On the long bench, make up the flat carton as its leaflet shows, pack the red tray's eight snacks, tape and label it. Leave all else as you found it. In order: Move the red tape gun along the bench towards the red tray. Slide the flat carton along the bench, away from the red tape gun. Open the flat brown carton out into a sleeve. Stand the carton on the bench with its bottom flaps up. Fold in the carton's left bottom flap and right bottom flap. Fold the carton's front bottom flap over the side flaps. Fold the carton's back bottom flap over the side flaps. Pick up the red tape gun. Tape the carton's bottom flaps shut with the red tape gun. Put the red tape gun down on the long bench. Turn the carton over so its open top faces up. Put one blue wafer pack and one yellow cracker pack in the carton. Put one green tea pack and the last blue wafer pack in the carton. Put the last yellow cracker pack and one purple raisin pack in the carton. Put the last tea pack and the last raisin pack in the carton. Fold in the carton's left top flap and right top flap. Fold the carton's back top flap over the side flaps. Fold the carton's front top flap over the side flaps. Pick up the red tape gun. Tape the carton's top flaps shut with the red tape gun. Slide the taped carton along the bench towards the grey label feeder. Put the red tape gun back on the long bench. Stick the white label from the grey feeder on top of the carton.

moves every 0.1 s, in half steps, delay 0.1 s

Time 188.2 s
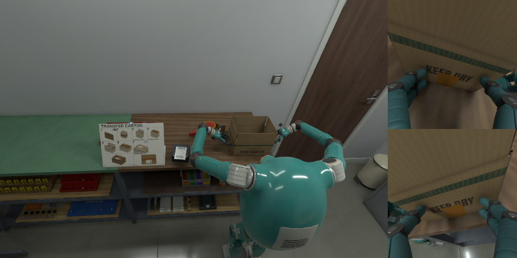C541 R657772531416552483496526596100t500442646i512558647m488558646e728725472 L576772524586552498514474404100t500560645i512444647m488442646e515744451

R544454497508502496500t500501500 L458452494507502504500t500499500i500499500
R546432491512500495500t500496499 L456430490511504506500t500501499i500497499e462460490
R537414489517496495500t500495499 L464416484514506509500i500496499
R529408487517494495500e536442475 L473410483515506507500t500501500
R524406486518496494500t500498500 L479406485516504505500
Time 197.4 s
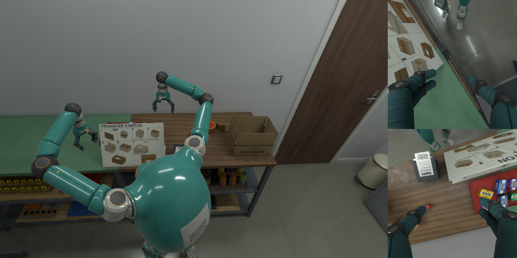C541 R453705525500600500401500514100t500441646i512558647m488558646e526677514 L355714449501600500453500412061t500540646i512461646m488461646e357675379

B533537534
B531535532
B530533531
B528530529
B525528526
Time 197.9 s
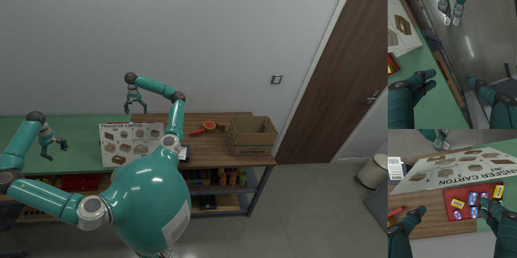C541 R410705519500600500400500501100t500441646i512558647m488558646e482677516 L322714430501600500464500407061t500540646i512461646m488461646e332675360

B522524523
B519521520
B516517516
B512513512
B508509508
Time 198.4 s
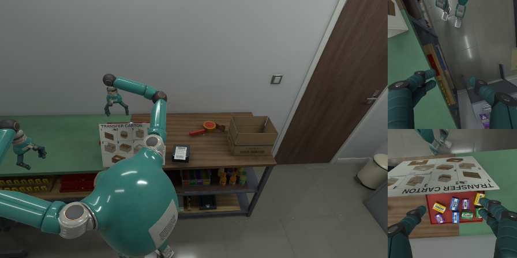C541 R384705512500600500400500493100t500441646i512558647m488558646e454677515 L303714416501600500472500404061t500540646i512461646m488461646e318675347

B505504505
hold
hold
hold
hold
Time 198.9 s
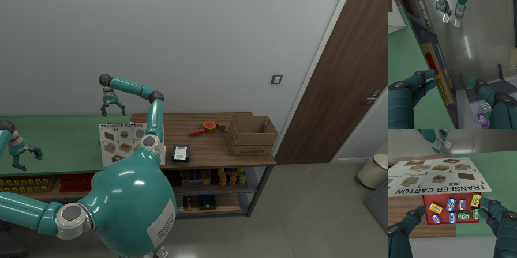C541 R380705511500600500400500492100t500441646i512558647m488558646e449677515 L301714415501600500473500404061t500540646i512461646m488461646e316675344

hold
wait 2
R500500500
hold
hold
R501522518500504500500t500509500i500492500m500491500
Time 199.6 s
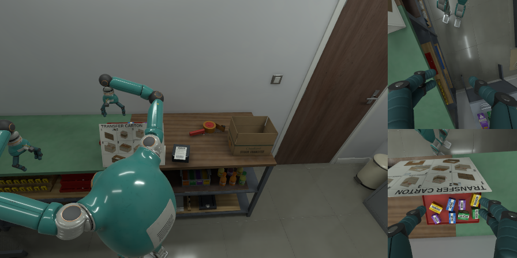C541 R380705511500600500400500492100t500441646i512558647m488558646e449677515 L301714415501600500473500404061t500540646i512461646m488461646e316675344

R503546538500508500500t500512500i500488500m500487500
R504566554500512500500i500488500m500487500
R504578562500514500500t500506500i500488500m500488500
R503588570500516500500t500504500i500495500m500495500
R503594574500516500500t500504500i500495500m500495500
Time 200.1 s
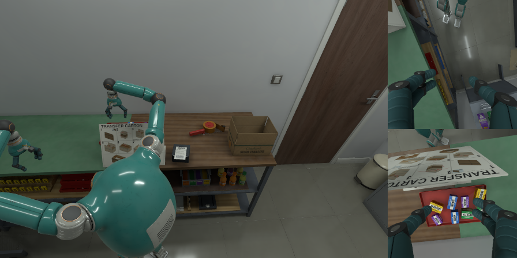C541 R381719522500600500400500501075t500452646i512545647m488544646e452682516 L301714415501600500473500404061t500540646i512461646m488461646e315675344

R503600572500516500500t500507500i500496500m500497500
R502600564502516500500t500503500i500493500m500493500
R503596550502514500500t500502500i500498500m500498500e500524504
R501590536502512502500t500506500i500495500m500495500
R502578524502512502500t500502500i500501500m500501500
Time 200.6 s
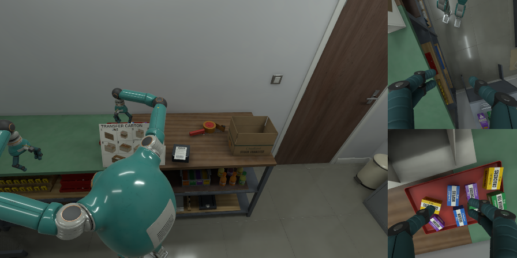C541 R382746540501600499401501515062t500458646i512537647m488537646e453690518 L301714415501600500473500404061t500540646i512461646m488461646e316675344

R501570514500510500500m500502500
R499558508500506500500
R500544506500504500500
R502524502
R500508500
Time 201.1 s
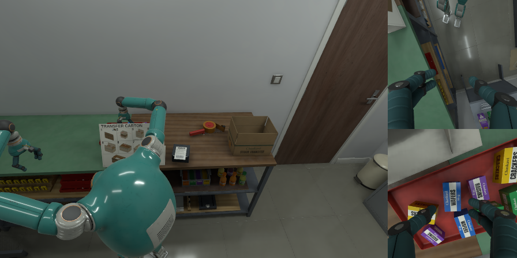C541 R382764544500600500403500523061t500461646i512538647m488538646e452697519 L301714415501600500473500404061t500540646i512461646m488461646e316675344

hold
hold
R500518498
R500538496502502500500
R500550498
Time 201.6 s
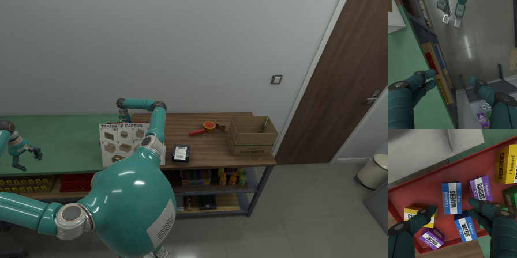C541 R382768544500600500403500523061t500461646i512538647m488538646e452698519 L301714415501600500473500404061t500540646i512461646m488461646e316675344

R502552498
R500550500
R500542500
R500532500
R500524500
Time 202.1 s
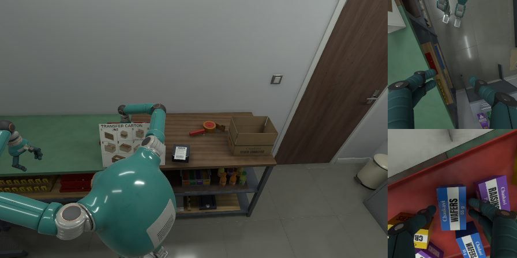C541 R382781544500600500403500524061t500461646i512538647m488538646e451703519 L301714415501600500473500404061t500540646i512461646m488461646e316675344

R500514500
hold
hold
hold
Rt500505500i500495500m500495500 Lt500501500i500499500
hold
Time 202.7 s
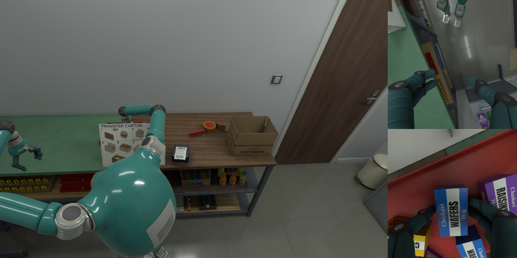C541 R382783544500600501403500524061t500461646i512538647m488538646e450705519 L301714415501600500473500404061t500540646i512461646m488461646e316675344

Rt500505500i500495500m500495500
Rt500505500i500495500m500495500
Rt500505500i500495500m500495500
Rt500505500i500495500m500495500
Rt500501500i500499500m500499500
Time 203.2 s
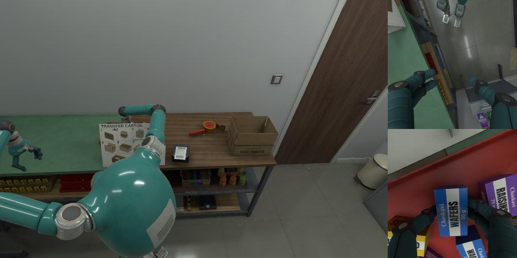C541 R382783544500600501403500524045t500468646i512531647m488531647e450705519 L301714415501600500473500404062t500540646i512461646m488461646e316675344

Rt500505498i500497499m500497499
Rt500509498i500494499m500494499
Rt500512497i500491498m500492498
R500484500 L499500486500494500500
R500458500t500511497i500490498m500491498e506474500 L499500458500484500500
R500428498 L497500430500476500500
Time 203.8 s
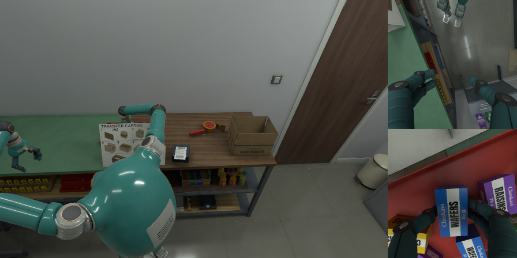C541 R382781544500600500403500524043t500470645i512530646m488530646e451705519 L301714412501600500476500403062t500540646i512461646m488461646e315675343

R500406498i500491498 L496500410500468500500
R496390498500502500500 L495496395500462500500
R496384494498504500500 L494500383500456500500e522496391
R497378492500504500500 L494500379498454500500e532494390
R495374492500506500500 L495500377498454498500
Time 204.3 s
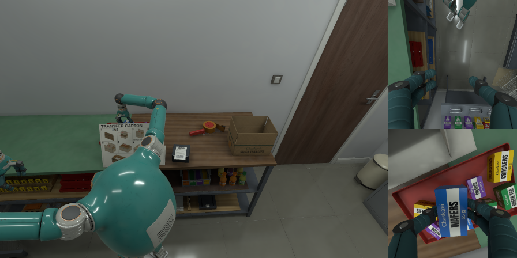C541 R381752543499600500403499526042t500470645i512529646m488530646e453694519 L300714385500600500512500401062t500540646i512461646m488461646e317675318

R493380489498506498500 L495502377500456498500
R487380485500506498500 L494498379500456500500
R478386468500508500500e469460490 L494500379498454500500
R466402447500508500500e459462489 L495500377498454500500
R453424427500508498500e449472488 L493500377498456500500
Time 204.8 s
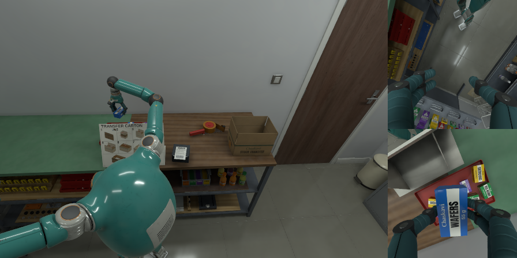C541 R377719537499600500405499533042t500470645i512529646m488530646e448684517 L298714351500600500553500415062t500540646i512461646m488461646e331676290

R440452410500510498500e445474486 L493502377498456500500
R433468401500510500500e443470482 L492498379500454500500
R433478397498510500500e439472478 L495498377500454500500
R435478397498510500500e440466472 L494498379498456500500
R435480399500510500500e436466467 L494498381498456500500
